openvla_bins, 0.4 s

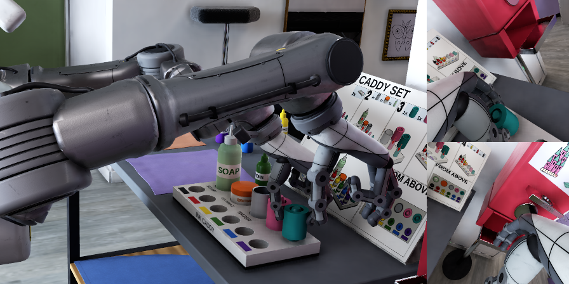R 180 96 848, -6 95 31, 98 0 20, 56, tips 13 15 134, 25 86 135, 7 87 135, -11 44 71. L 145 126 1094, -4 95 30, -100 -6 5, 35, tips 14 -24 134, 26 -75 136, 7 -76 135, -11 -47 60. Base. Camera 525, 6 -95 -31

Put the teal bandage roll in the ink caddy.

128 128 128 128 128 128 138 128 128 128 128 128 128 128 128 128 128 128 128 128 135 130 128 128 128 50 128 129 128 128 128 128 128 128 128 128 128 128 128 128 128
